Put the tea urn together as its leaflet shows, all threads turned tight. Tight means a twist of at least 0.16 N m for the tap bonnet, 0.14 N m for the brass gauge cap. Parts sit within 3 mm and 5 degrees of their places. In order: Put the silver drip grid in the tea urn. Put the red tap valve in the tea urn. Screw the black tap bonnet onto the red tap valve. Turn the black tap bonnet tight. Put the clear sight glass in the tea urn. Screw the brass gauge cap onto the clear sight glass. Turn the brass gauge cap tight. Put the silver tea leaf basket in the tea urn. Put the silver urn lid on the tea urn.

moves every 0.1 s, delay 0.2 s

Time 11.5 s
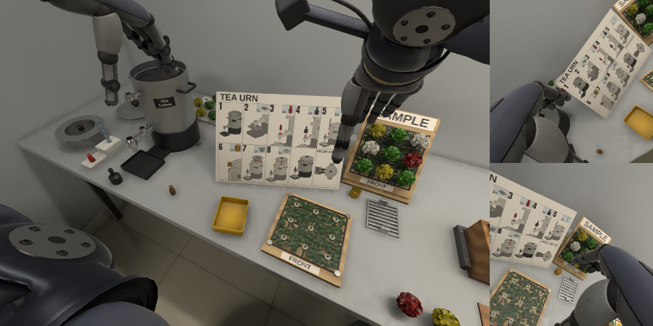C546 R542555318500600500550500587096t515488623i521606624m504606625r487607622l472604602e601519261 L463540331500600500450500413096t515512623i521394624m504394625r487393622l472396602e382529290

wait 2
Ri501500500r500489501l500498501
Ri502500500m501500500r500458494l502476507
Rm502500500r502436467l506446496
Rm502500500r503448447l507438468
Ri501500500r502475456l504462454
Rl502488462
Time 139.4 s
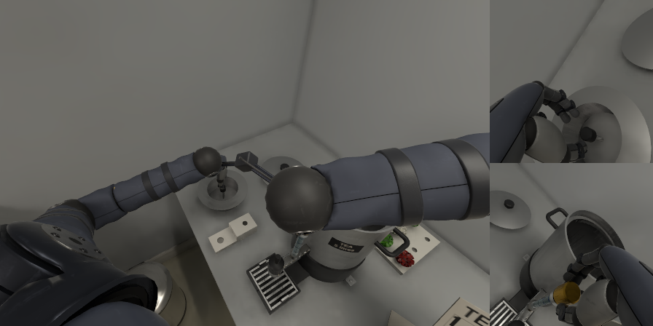C546 R532600304500600499565500576031t515524624i524570626m506570625r490540565l479540559e589526273 L482646370500600500501500400033t515477625i524429626m506429625r490460566l479461559e410606308

R501500500500455501500
R501500499500463501500
R500500500500474501500
R500500501500486500500
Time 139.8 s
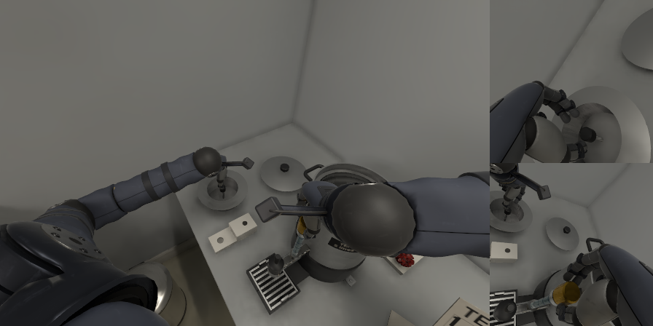C546 R532600304500600500501500600031t515524624i524570626m506570625r490540566l478539560e606529262 L482646370500600500501500400033t515477625i524429626m506429625r490460566l479461559e410606308

hold
hold
hold
R500500499500502501500t500505500i500494500m500496500
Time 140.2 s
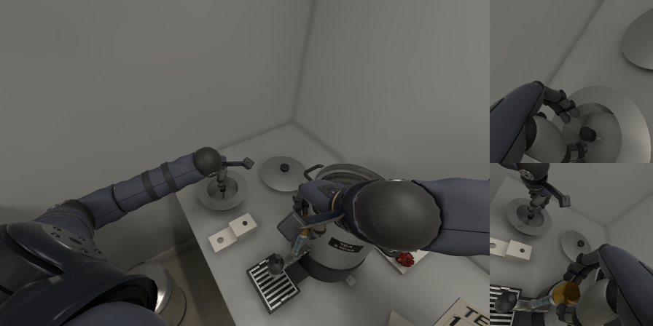C546 R532600304501600500483500599031t515524624i524570626m506570625r490540566l478539560e611530257 L482646370500600500501500400033t515477625i524429626m506429625r490460566l479461559e410606308

R500500500500503501500m500495500
R500500500500504500500t500505500i500493500m500495500
R500500500500505499500t500500499i500498500m500495500
R500500500500512500500t500505499i500496499m500498499
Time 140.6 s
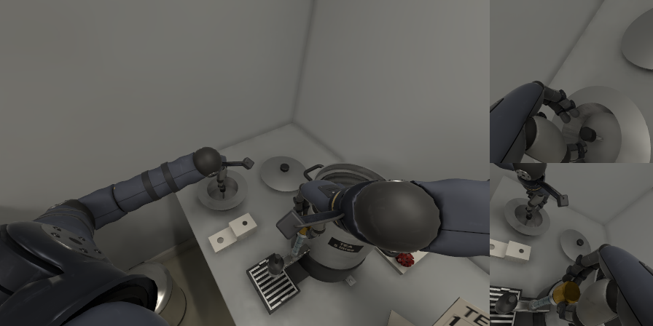C546 R532600304500600500486500599025t515526625i524566626m506567626r490540566l478539560e611531258 L482646370500600500501500400033t515477625i524429626m506429625r490460566l479461559e410606308

R500500500500521500500t501511498i499494498m500496498r500500498l501500498
R500500499500533500500t502516496i499492497m500494497r500500497e472492522
R500500500500543500500t503516496l501500497
R500500500500546499500i498491497r500500497
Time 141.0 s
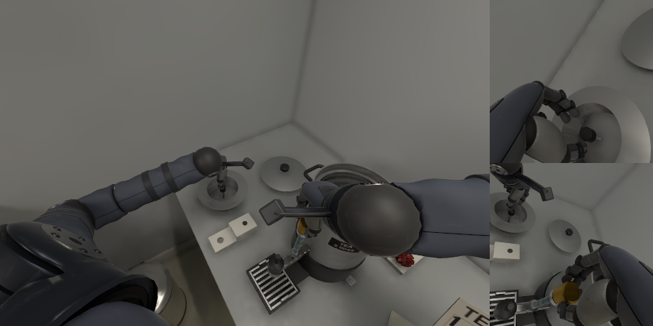C546 R532600304500600500511500599023t514527625i524564626m506566625r490540565l479539559e607530261 L482646370500600500501500400033t515477625i524429626m506429625r490460566l479461559e410606308

R500500500499547499500i498492498r500500497l501500497
R500500500499547500500
R500500500500547500500r500500497l500500498e470513519
R500500500500547499500l500500498
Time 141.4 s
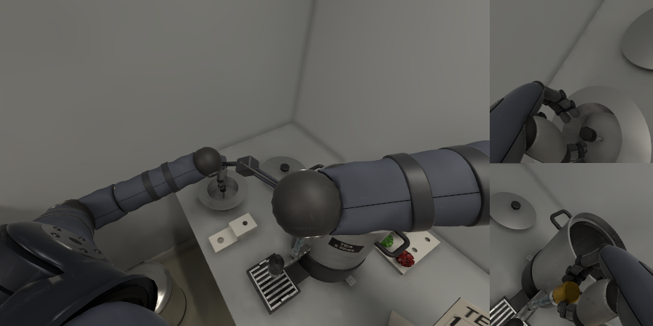C546 R532601304500600499573501568023t514527624i524565626m507566625r490540561l479539556e591528273 L482646370500600500501500400033t515477625i524429626m506429625r490460566l479461559e410606308

R500500500500546500500
R500500500500546500500r500501498l500501498
R500500500500547500500
R500500500500547500500
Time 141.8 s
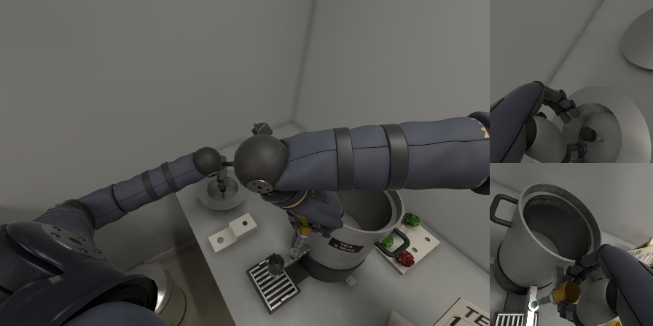C546 R532600304500600500600500503023t515527624i524565626m507566625r490540559l479539553e581534280 L482646370500600500501500400033t515477625i524429626m506429625r490460566l479461559e410606308

R500500500500546500500r499501499l500501499e496507503
R500500500500546500500
R500500500500546500500e510513499
R500500500500547500500t503514496i499491497m499493497r500501499l500501499
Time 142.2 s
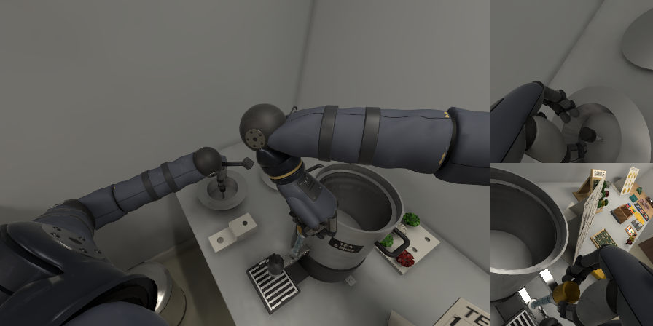C546 R532600304500600500577500436023t515528624i524565626m507566625r490541557l478541552e577538282 L482646370500600500501500400033t515477625i524429626m506429625r490460566l479461559e410606308

R500500500500545500500
R500500500500536500500
R500499500500526500500
R500499500500514500500
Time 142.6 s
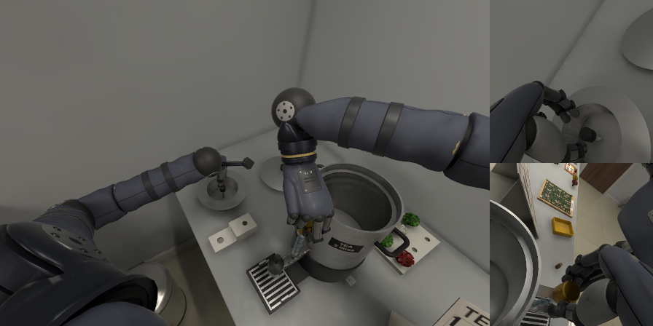C546 R532601304500600500518500402022t515528624i524565626m506565625r490542556l478542551e582543281 L482646370500600500501500400033t515477625i524429626m506429625r490460566l479461559e410606308

hold
hold
hold
hold
R500499500500499500500t501507498i499495499m500497499r500501500
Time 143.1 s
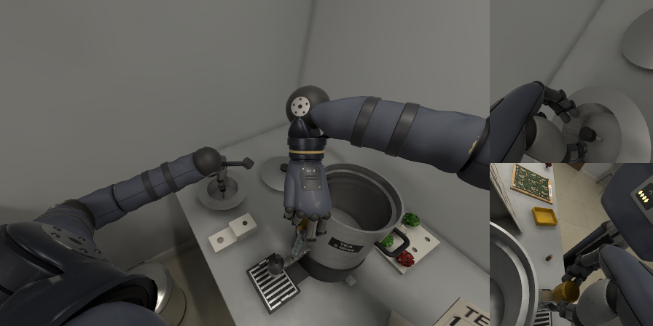C546 R532601304500600499501499400023t515528624i524565626m506565625r490542556l478542551e586543279 L482646370500600500501500400033t515477625i524429626m506429625r490460566l479461559e410606308

R500499500500496500500t500501500i500500501m500499500r500500499
R500499500500488500500t500499500i500502500m500502500r500499500
R500500500500478500500t500497500i500503500m500503500r500499500
R500500499500466500500t500497500i500503499m500503500
R500500499501457500500m500502500r500501500
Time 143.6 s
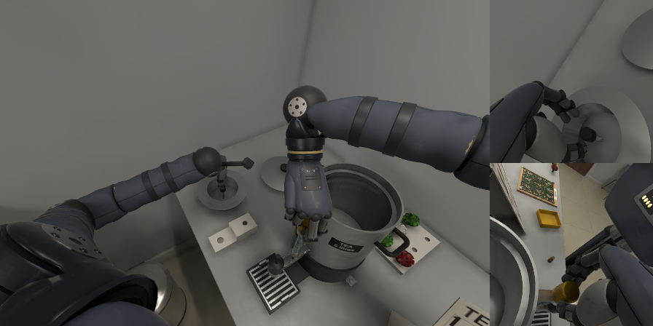C546 R532600304500600499510499400025t516526624i525566626m506566625r490542556l478542551e585543280 L482646370500600500501500400033t515477625i524429626m506429625r490460566l479461559e410606308

R499500500501454500500t500499500i500502500r500500502l500499501e486489503
R499500500500453500500r500499503l500498504e488484501
R500500499500453500500i499501500r500499507l501497504
R501500499500453500500l501499505
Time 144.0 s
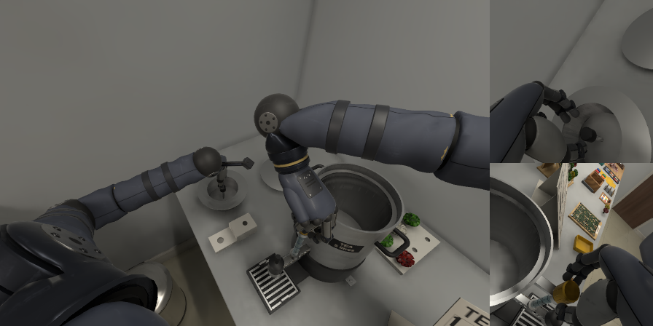C546 R532601304499600500565501424031t516524624i525569626m506569625r490542556l478542551e579541282 L482646370500600500501500400033t515477625i524429626m506429625r490460566l479461559e410606308

R501500500500453500500r500500503
R500499500500453500500r500500502l500500503
R500499499500453500500r500500502
R500500499500453500500l500500502
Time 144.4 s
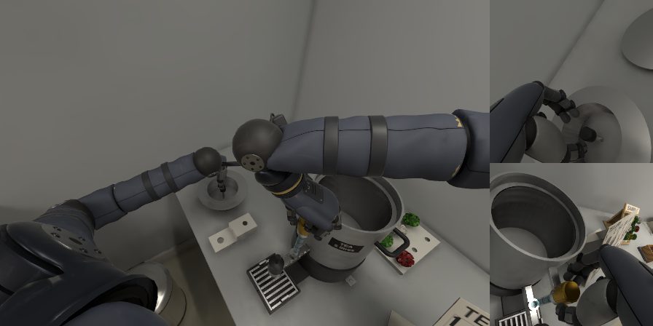C546 R532601304499600500599501487031t515524624i524570626m506569625r490541563l479540556e579536281 L482646370500600500501500400033t515477625i524429626m506429625r490460566l479461559e410606308

R500500500500453500500r500500502e520483485
R500500500500453500500
R500500499500453500500l501500501
R501500499500453501500
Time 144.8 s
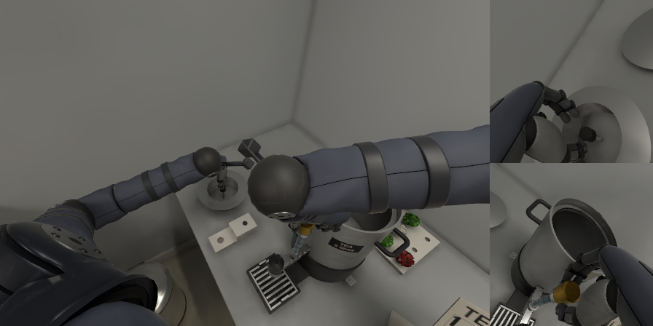C546 R532601304500600499582501557031t515524624i524570626m506569625r490541565l478540559e586530276 L482646370500600500501500400033t515477625i524429626m506429625r490460566l479461559e410606308

R501500500500453501500e540501471
R501500500500455501500
R500499500501463501500
R500500500501474501500
